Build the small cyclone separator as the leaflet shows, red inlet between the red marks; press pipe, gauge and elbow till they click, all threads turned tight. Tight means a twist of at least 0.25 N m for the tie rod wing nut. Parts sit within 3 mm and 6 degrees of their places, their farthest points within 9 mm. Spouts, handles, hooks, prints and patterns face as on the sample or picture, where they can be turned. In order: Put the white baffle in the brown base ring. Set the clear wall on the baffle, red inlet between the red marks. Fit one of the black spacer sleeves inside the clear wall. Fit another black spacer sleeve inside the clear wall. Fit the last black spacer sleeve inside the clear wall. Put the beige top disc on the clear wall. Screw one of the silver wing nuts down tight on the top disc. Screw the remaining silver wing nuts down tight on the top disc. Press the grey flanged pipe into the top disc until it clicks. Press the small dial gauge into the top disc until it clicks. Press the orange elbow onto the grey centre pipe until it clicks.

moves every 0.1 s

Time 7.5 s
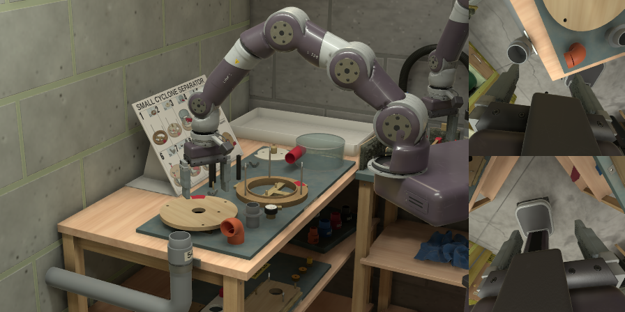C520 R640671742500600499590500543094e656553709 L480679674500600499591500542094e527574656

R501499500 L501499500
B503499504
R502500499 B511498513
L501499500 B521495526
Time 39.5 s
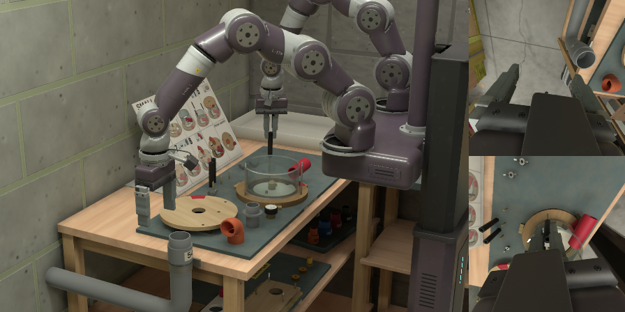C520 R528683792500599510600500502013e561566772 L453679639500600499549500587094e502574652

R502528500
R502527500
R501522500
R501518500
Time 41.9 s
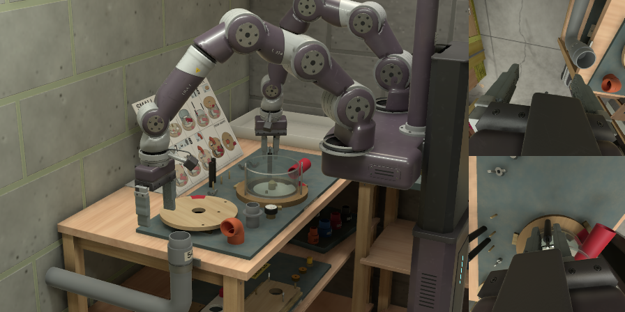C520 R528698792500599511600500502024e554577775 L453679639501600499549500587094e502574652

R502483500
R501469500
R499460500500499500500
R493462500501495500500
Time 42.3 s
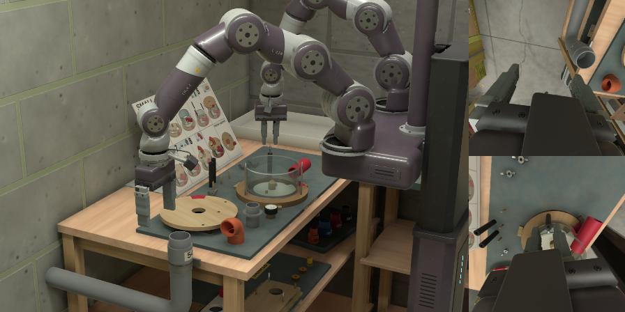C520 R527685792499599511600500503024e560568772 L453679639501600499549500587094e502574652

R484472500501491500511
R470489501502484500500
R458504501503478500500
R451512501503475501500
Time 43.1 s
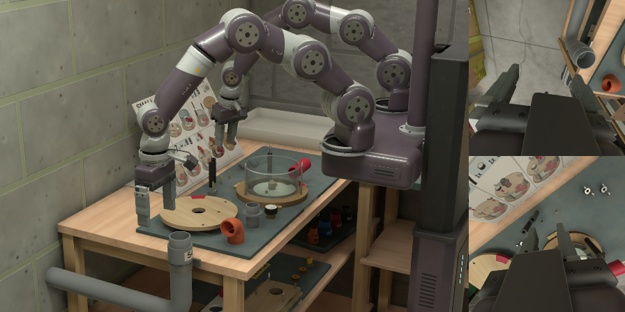C520 R492688792489598516580499559035e546581770 L453679639500600499549500587094e502573652

R469517500501484503500
R483515500501491502500
R493511500501496502500
hold
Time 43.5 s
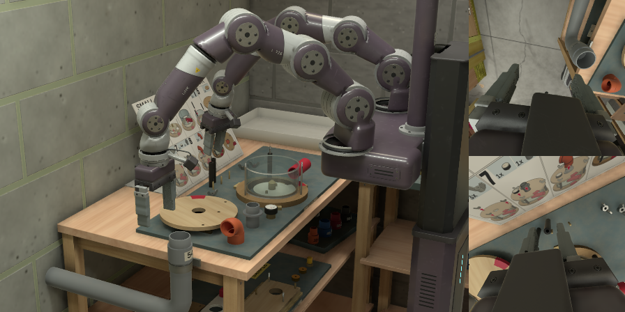C520 R483695792485598515570500571035e541590770 L453679639500600499549500587094e502573652

R501501501
hold
hold
R501504500
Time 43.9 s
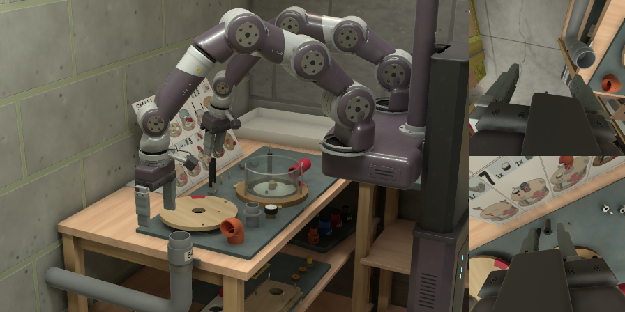C520 R483695793484598515570500571035e541590770 L453679639501600499549500587094e502574652

R501510500
R501514500
R501516501
R501513501
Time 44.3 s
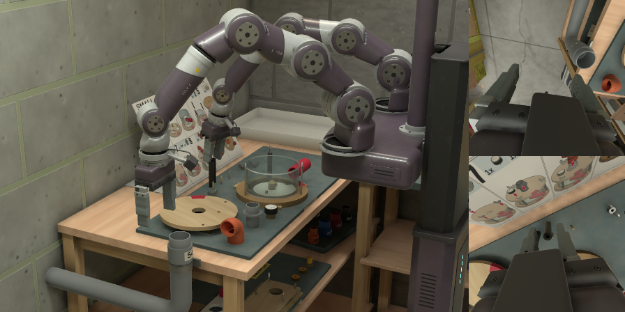C520 R483702792485598515570500571035e540594771 L453679639500600499549500587094e502574652

R502509500
hold
R502501500500499500500
hold
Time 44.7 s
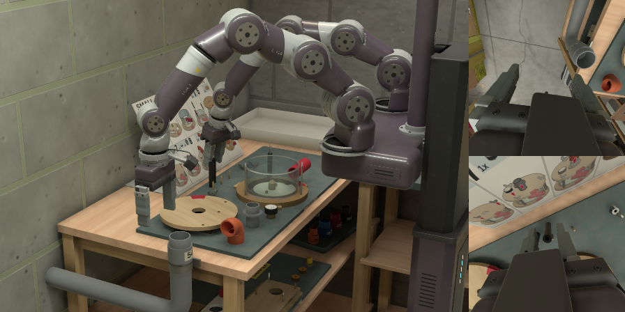C520 R483704792484598515570500572035e539596771 L453679639500600499549500587094e502573652

R501499501500500500465
hold
hold
hold
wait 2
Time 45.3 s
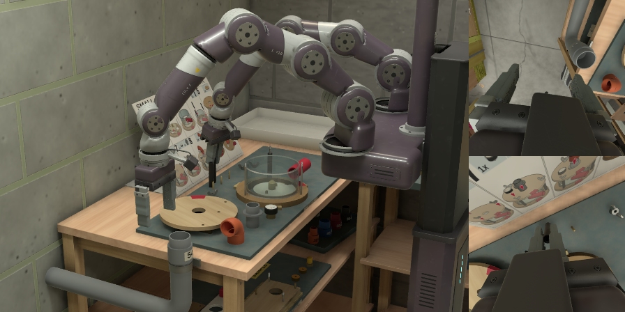C520 R483704793485598515570500572014e539596771 L453679639501600499549500587094e502574652

R502492500
R502483500
R502470500
R502459499500499500500
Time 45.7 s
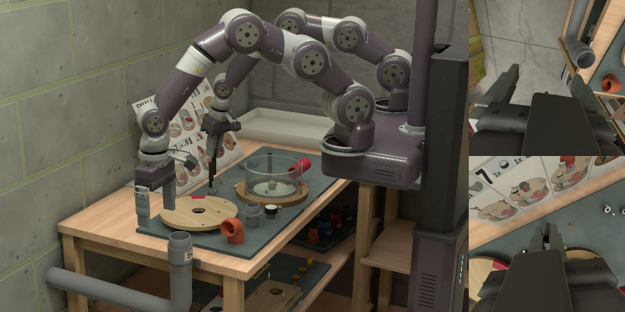C520 R483694792484598515569500572014e541591770 L453679639501600499549500587094e502574652

R503453497500497500500
R506454494500494499500
R512460484500484499500
R518468473500474499500
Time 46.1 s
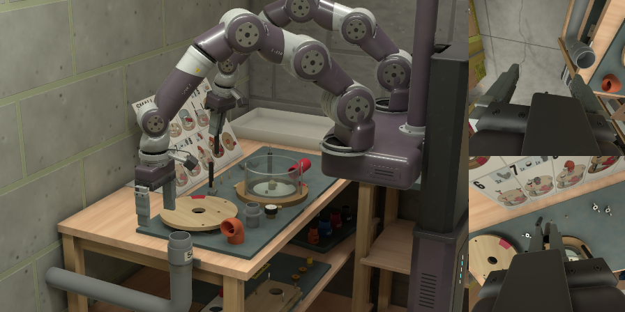C520 R485678789482597514560500580014e548576767 L453679639501600499549500587094e502574652

R523476465499465499500
R526481460499460499500
R527485458499459500500
R528487457500459500500
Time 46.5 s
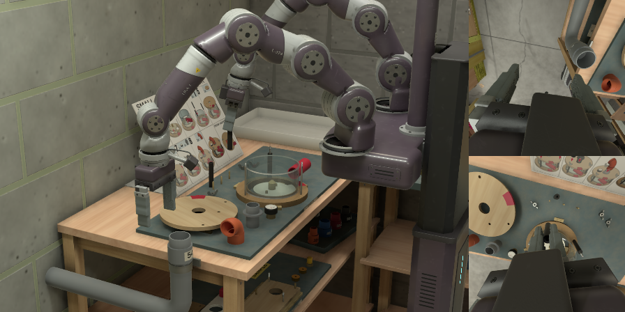C520 R496669770478597501502500600014e557564761 L453679639501600499549500587094e502574652

R527489459500460499500
R525491463499463499500
R520499470499470499500
R515506479499478500500
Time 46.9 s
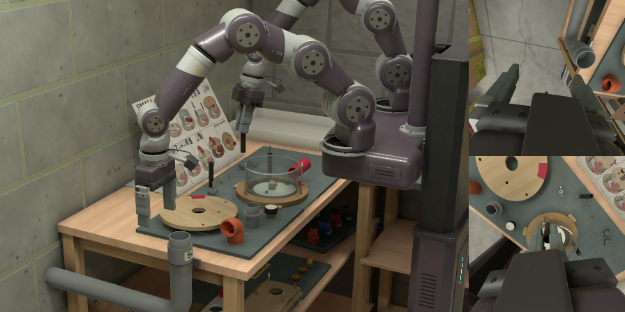C520 R505667756481598491455500589014e564559756 L453679639501600499549500587094e502574652

R509510488499488500500
R504510496500496500500
R502506500500499500500
hold
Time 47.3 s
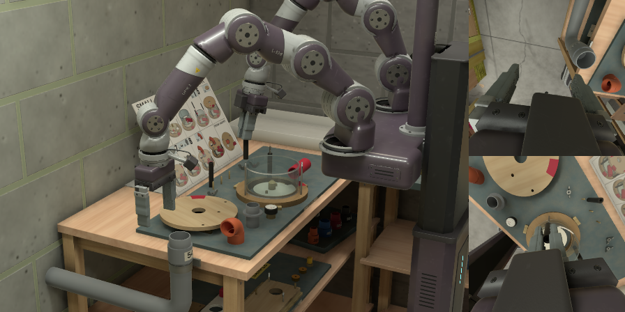C520 R506670754482598489448500586014e562560756 L453679639501600499549500587094e502574652

R502499500
hold
hold
hold
R501501501
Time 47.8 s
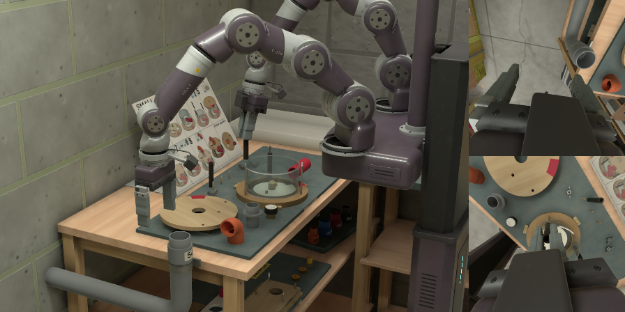C520 R506670754481598489448500586014e562560756 L453679639501600499549500587094e502574652

R501503502
R501504502
R501504501
R501504501
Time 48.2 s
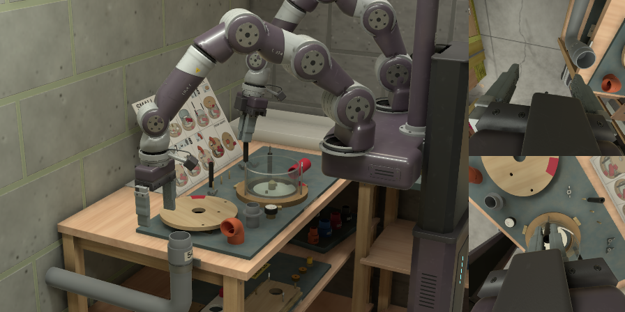C520 R506672754482598489448500586014e561561756 L453679639500600499549500587094e502574652

R502504501
R502504501
R502505500
R501505500
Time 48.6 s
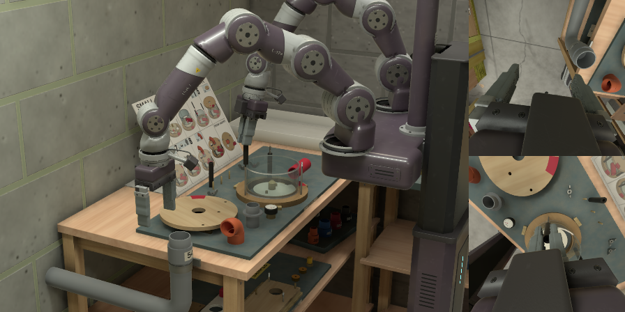C520 R506675754482598489448500586014e560563756 L453679639500600499549500587094e502574652

R501504500
R502504501
R502504501
R501504501
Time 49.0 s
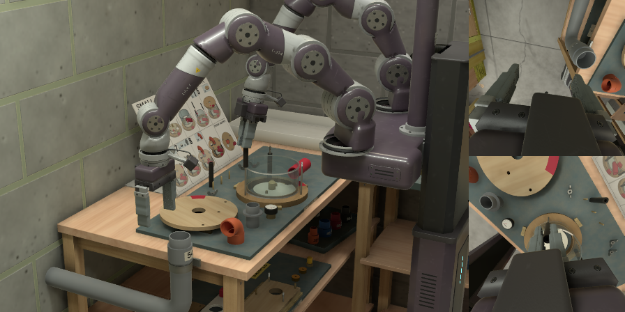C520 R506677754481598489448500586014e559564756 L453679639500600499549500587094e502574652

R502503500
hold
hold
R501506501
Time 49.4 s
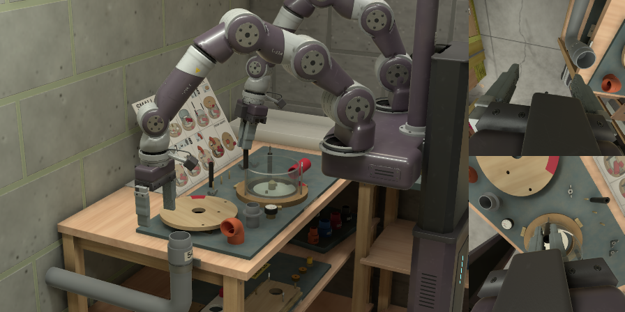C520 R506678754481598489448500586014e559564756 L453679639501600499549500587094e502574652

R501514501
R501521501
R501525500
R502528500
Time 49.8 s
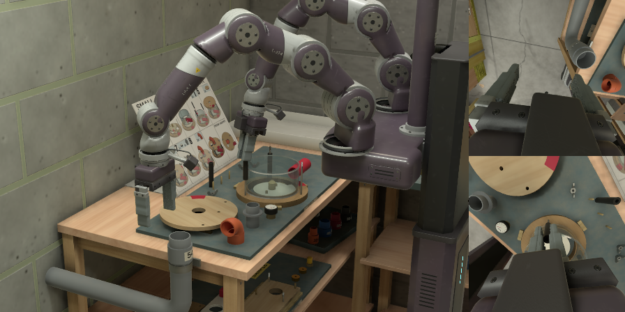C520 R506688754482598489448500586014e554570757 L453679639500600499549500587094e502574652

R502527501
R501522501
R501518501
R501513500
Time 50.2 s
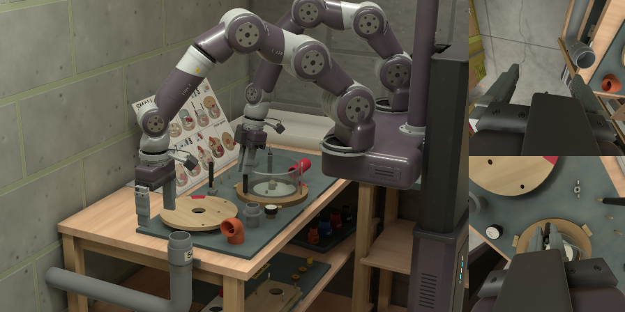C520 R506698754482598489448500586014e550578757 L453679639500600499549500587094e502574652

R502508500
R501503500
hold
hold
hold
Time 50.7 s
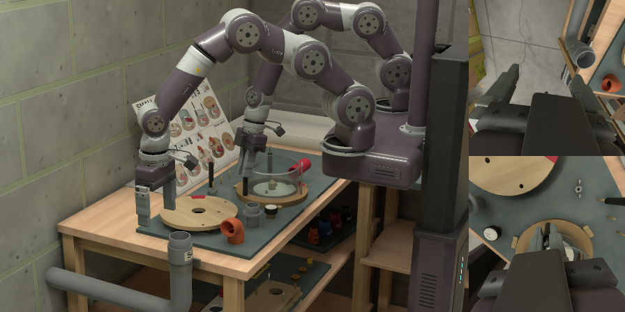C520 R506699754481598489448500586014e550580757 L453679639500600499549500587094e502574652

R501499501
hold
hold
hold
R501499500500500500510
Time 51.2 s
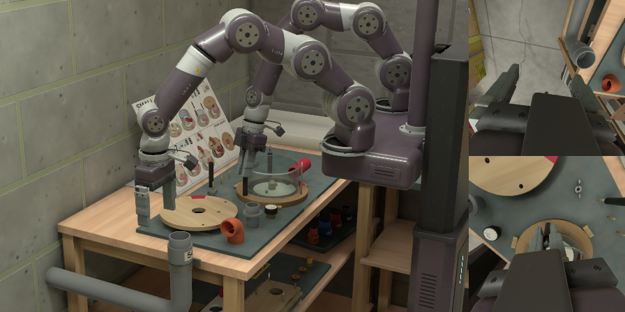C520 R506699754482598489448500586014e550580757 L453679639500600499549500587094e502574652

hold
L501499501500500500460
R502496500 L503500506500500500460
R503490501 L505502513500501500460
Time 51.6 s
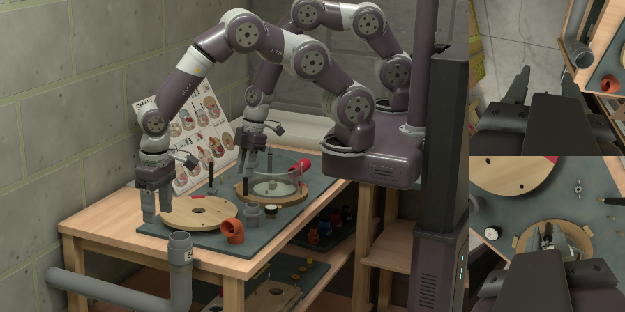C520 R506698754482598489448500586024e550580757 L454680641501600499549500587054e502573653

R502479501 L508505526500502500460
R502467501 L511507540500502500460
R499463505500502499500 L513509549500503500479
R494467511501506498511 L514511552500504500500
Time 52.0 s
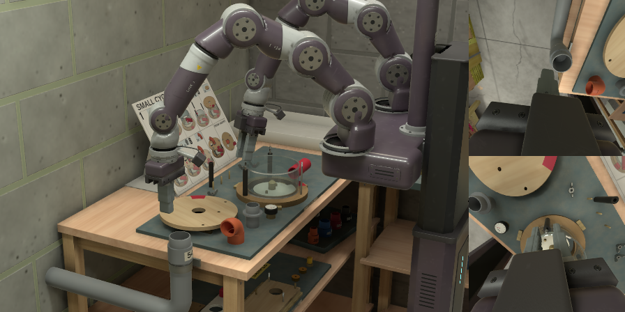C520 R506685756482598490450500587027e554570757 L458684658501600499553501585000e502572661

R485480519502510496500 L514512554500503500500
R478494527503514494500 L514512554500503500500
R474505533503517493500 L513512554501504500500
R471512535503519493500 L514512555501504500500
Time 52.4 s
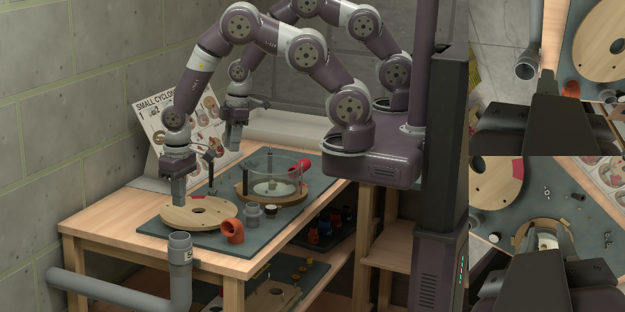C520 R496683767490599496470501596035e550572761 L464689681501600499557501582000e502573675

R472516534502519493500 L515511555501503500500
R474517533502518493500 L515511555501503500500
R479518527502515495500 L515511554501504500500
R484520519501511497500 L514512554501504500500
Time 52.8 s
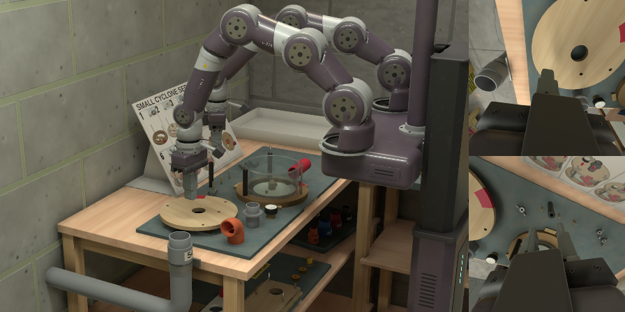C520 R485691780499600500494500600035e540588767 L470695704500600499561501579000e504577690

R491517510500507499500 L513512548501503500500
R497512504500503500500 L511513539501502500500
R500506501 L508513526
R501502499 L504511513501501500500
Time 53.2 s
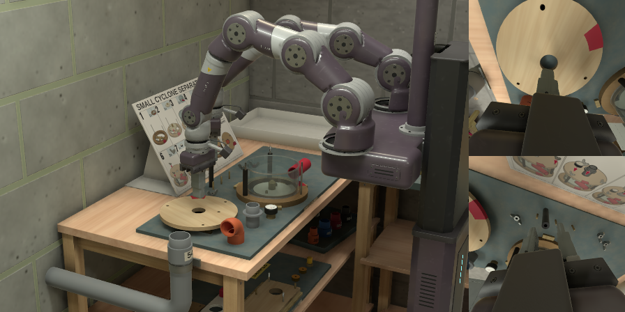C520 R483696783500600500499500600035e538596769 L474701719500600499563501577000e505582702

L501507505
R501499499500500500500
L501500500
hold
hold
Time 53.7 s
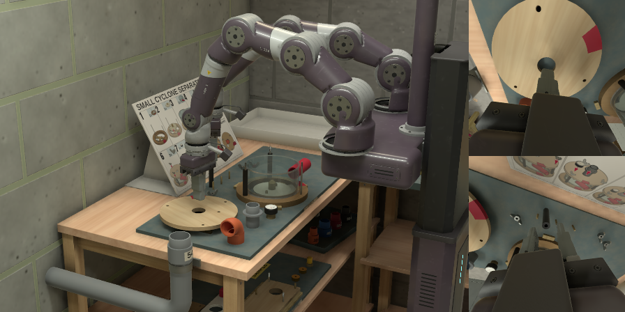C520 R483696782500600500499500600035e538596769 L474702720500600499564500577000e505584703

hold
hold
R500499499 L502498500
hold
hold
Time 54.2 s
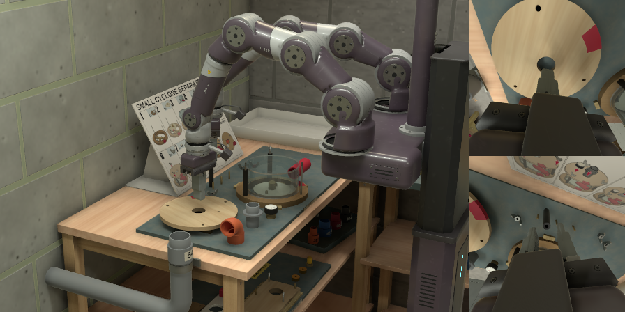C520 R483696782500600500499500600035e538596769 L474702720500600499564500577000e505584703

R502504500500500500490
R502509500
R501513500
R501514500
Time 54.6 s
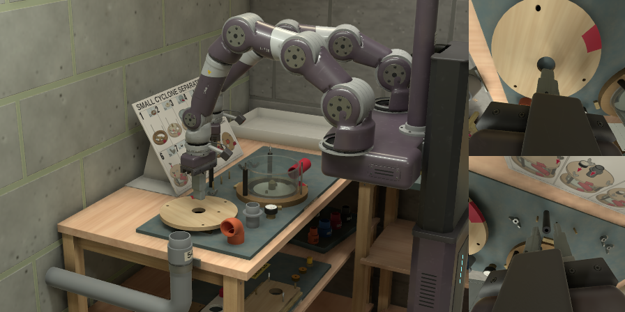C520 R483700782500600500499500600025e537599769 L474702720500600499564500577000e505584703

R501511500
R501507500
R501503500
hold
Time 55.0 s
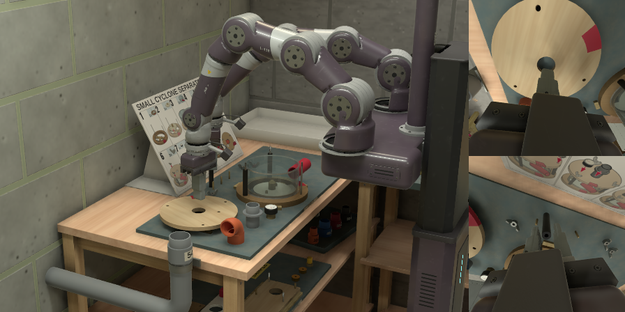C520 R483704782500600500499500600025e536602769 L474702720500600499564500577000e505584703

hold
R501499500500500500475
hold
hold
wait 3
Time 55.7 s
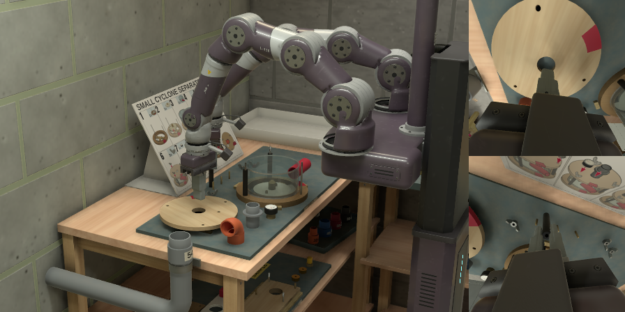C520 R483704782500600500499500600014e536602769 L474702720500600499564500577000e505584703

R501492499
R502482499
R504468499500501500500
R508456498500502500500
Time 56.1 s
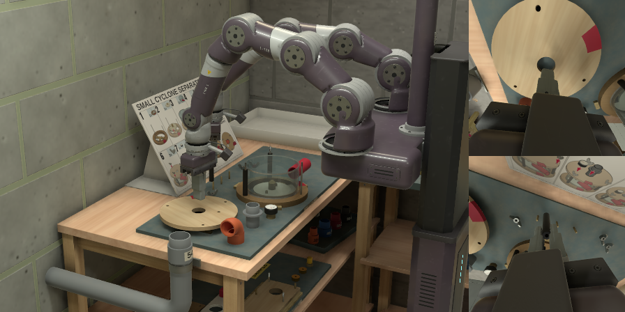C520 R483699782500600500499500600014e538596769 L474702720501600499564500577000e505584703

R519453493500504500500
R530456488500506499500
R539462485500508499500
R545469483500509499500
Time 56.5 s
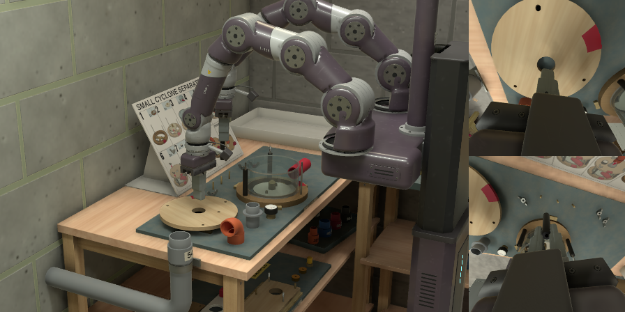C520 R494678778499600500508500600014e548575765 L474702720501600499564500577000e505584703

R549476481499510499500
R550481480499511499500
R552486480499512499500
R553490480500511499500
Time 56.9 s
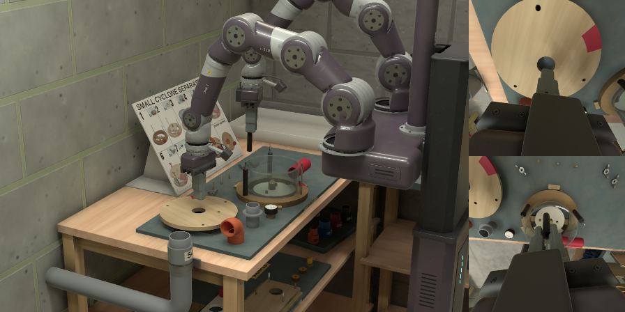C520 R515669769499600500524500597014e562560760 L474702720501600499564500577000e505584703

R554492479500511498500
R554492479499512498500
R552493480499511499500
R549495482499511499500
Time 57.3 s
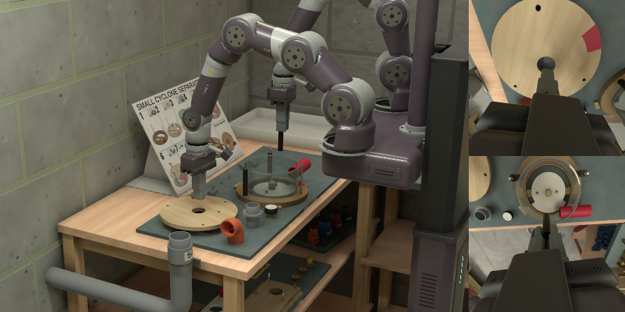C520 R537666760499600500539500592014e578551755 L474702720501600499564500577000e505584703

R540501485500509499500
R530507488500506499500
R517510493499503499500
R507510497
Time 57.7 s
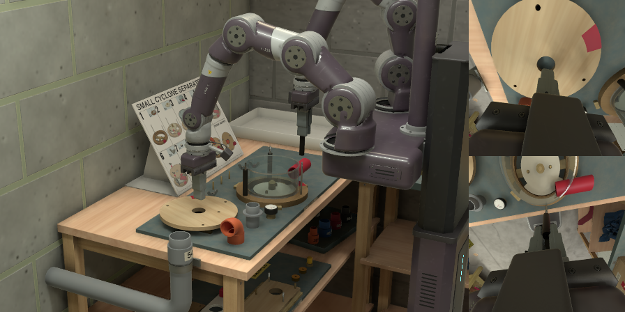C520 R549668755500600500548500588014e583549752 L474702720500600499564500577000e505584703

R502506499500501500500
hold
hold
R502500500
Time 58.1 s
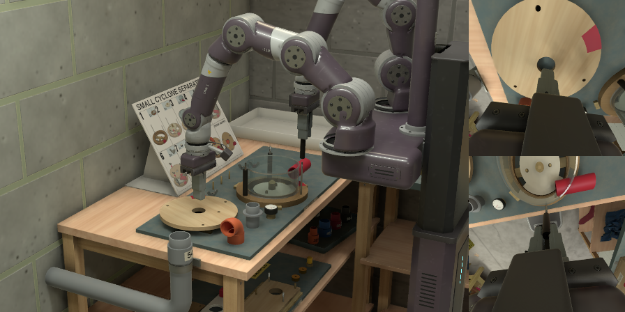C520 R550670755500600500549500587014e582550752 L474702720500600499564500577000e505584703

R501502500
R501504500
R501505500
R501505500
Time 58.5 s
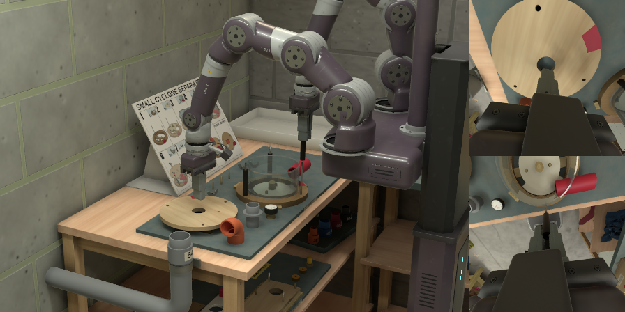C520 R550672755500600500549500587014e581551753 L474702720500600499564500577000e505584703

R501505500
R500504500
R501504500
R501504500
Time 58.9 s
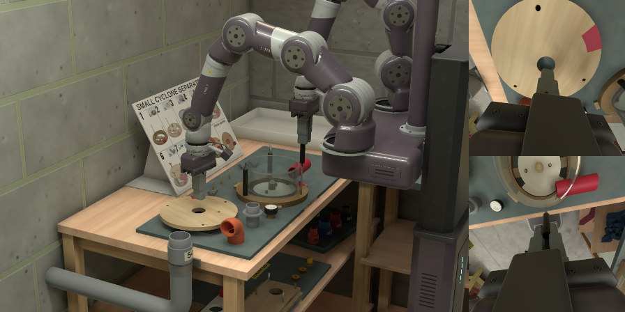C520 R550674755500600500549500587014e578552753 L474702720500600499564500577000e505584703

R501504500
R501504499
R501505499
R501505500
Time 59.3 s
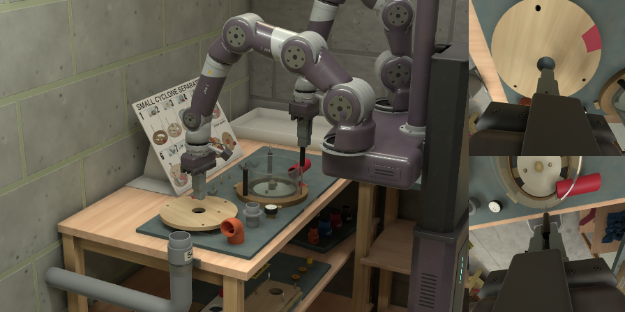C520 R550676755500600500549500587014e576554753 L474702720500600499564500577000e505584703

R501504500
hold
hold
hold
